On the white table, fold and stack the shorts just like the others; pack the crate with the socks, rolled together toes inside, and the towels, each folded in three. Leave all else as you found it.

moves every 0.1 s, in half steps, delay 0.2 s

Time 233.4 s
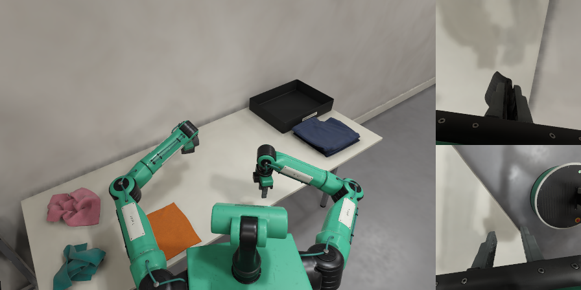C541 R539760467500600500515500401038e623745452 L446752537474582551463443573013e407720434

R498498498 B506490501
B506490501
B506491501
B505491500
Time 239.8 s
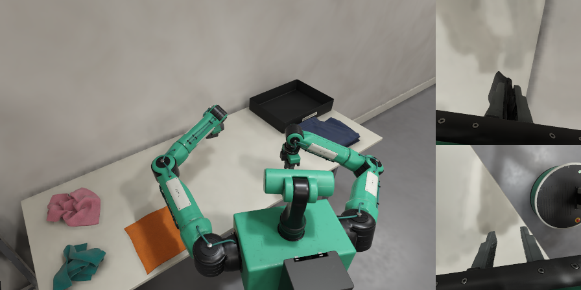C541 R571760499500600500518500402038e655745485 L476752566472582550461443572013e440720462

B504494501
B504493501
B504493500
B504493501
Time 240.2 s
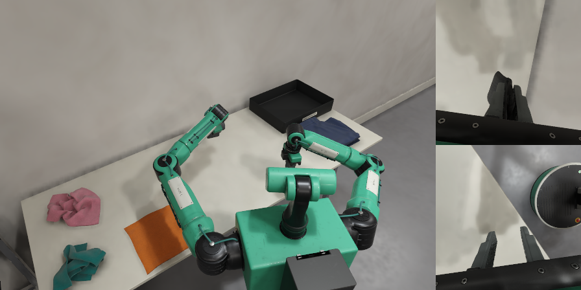C541 R573760500500600500518500402038e657745487 L477752568472582550461443572013e441720463

B505492501
B506491501
B506491500
B506491501
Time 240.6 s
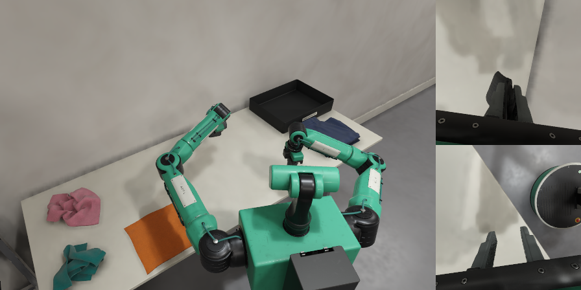C541 R575760503500600500518500402038e659745490 L480752570472582550461443572013e444720466

B505491501
B505491501
B506491501
B506490501
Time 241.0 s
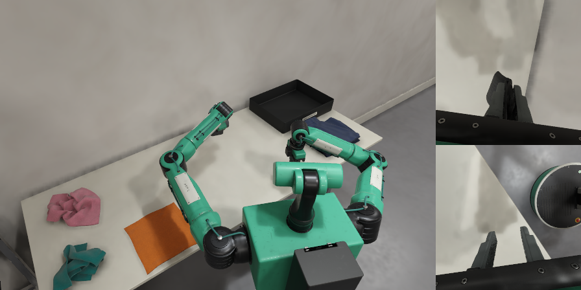C541 R578760506500600500518500402038e662745493 L483752573472582550460443572013e447720468

B506490501
B506490501
B506491501
B505491500
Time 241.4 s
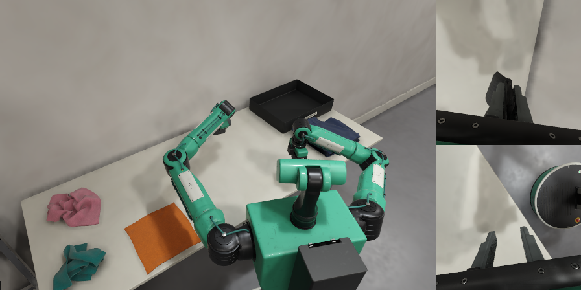C541 R582760510500600500519500402038e666745497 L486752576472582550460443572013e451720472

B505492500
B505492501
B505492501
B505492501
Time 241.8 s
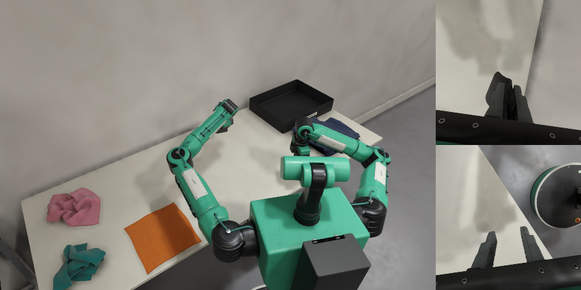C541 R584760512500600500519500402038e668745499 L489752579472582550460443572013e453720474

B504493501
B504494500
B503495500
B503495500
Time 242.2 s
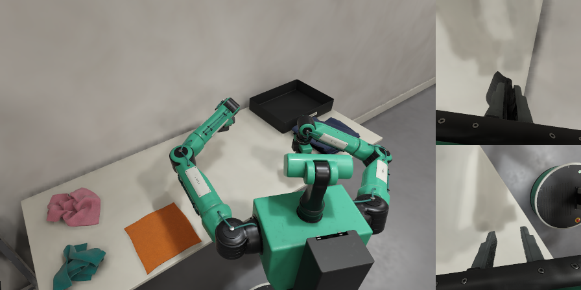C541 R587761515500600500519500402038e671745503 L491752581472582550460443571013e456720477

B502496501
B502497501
B502498500
B501498500
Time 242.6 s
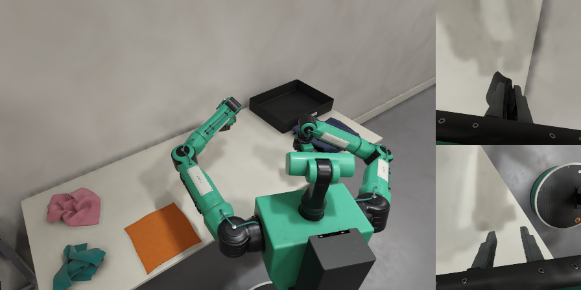C541 R588760516500600500519500402038e672745504 L492752583472582550460443571013e457720478

hold
hold
B501499500
B501498500
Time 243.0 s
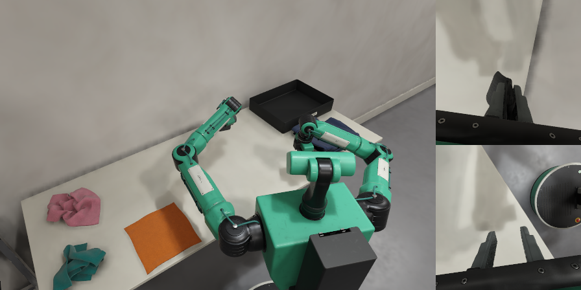C541 R589760517500600500519500402038e673745505 L493752583472582550460443571013e458720478

B502498500
B502497500
B503496500
B503495501
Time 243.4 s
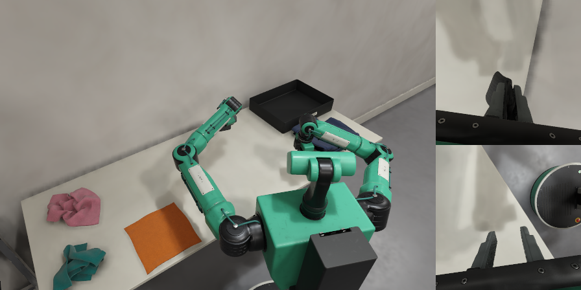C541 R590760518500600500519500402038e674745505 L494752584472582550460443571013e459720479

B503495501
B503494501
B504493500
B505493500
